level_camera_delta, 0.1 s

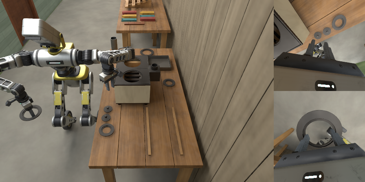R -734 1001 874, 0 100 0, -72 0 69, 71. L -171 808 912, 0 100 -1, -66 -1 -75, 30. Base. Camera 1065, 0 68 73, 100 1 0

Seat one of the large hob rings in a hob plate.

R500499500500500500504 L500500500 B499500500
